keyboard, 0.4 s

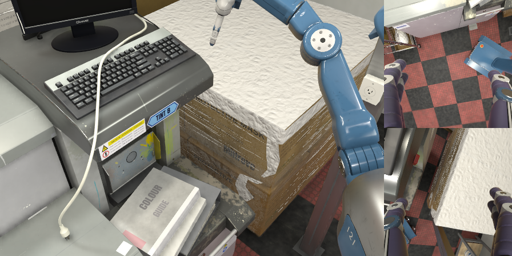R 89 602 1145, -12 92 38, 32 -33 89, 126, tips 0 -75 146, 12 74 147, -12 74 147. L 6 580 143, -18 97 17, 86 7 51, 126, tips 0 75 145, 12 -74 147, -12 -74 147. Camera 1938, 0 69 73, 100 1 0

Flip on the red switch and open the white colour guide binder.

R> a11 f66 w55 k3 e14 j13
